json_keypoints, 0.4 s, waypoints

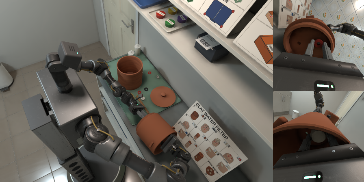R 436 -287 153, -9 99 -8, 76 12 64, 51. L 424 -151 142, 9 -99 7, -77 -3 64, 28. Base. Camera 33 -644 1317, 32 49 -81, 85 -53 1
{"right": {"points": [446.8, -405.7, 163.0, 409.5, -290.8, 130.5, 463.4, -282.4, 175.5]}, "left": {"points": [413.0, -32.0, 133.6, 405.7, -151.9, 157.2, 442.7, -150.5, 126.1]}, "base": [0.0, 0.0, 0.000]}

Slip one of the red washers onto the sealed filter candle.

{"right": {"points": [446.5, -404.8, 163.5, 412.9, -289.3, 134.5, 459.2, -282.1, 173.1]}, "left": {"points": [411.9, -35.6, 134.4, 406.0, -155.4, 156.8, 440.2, -154.1, 128.2]}}
